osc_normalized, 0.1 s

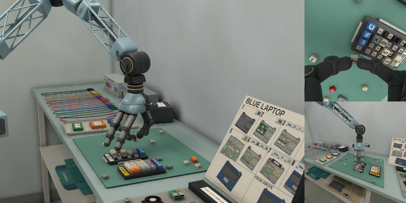R 578 -310 60, 0 1 -100, -98 -18 0, 8, tips 0 -18 158, 30 112 167, 0 13 161, -30 111 168. Camera -206 -1581 561, 54 81 -24, 83 -56 -1

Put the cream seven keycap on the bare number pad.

[-0.078, -0.011, -0.017, 0.000, 0.000, -0.174, 1.00, 0.000, 0.000, 0.000, 0.000, 0.006, -0.011, 0.000, 0.000, 0.000, 0.000, 0.000, 0.000]
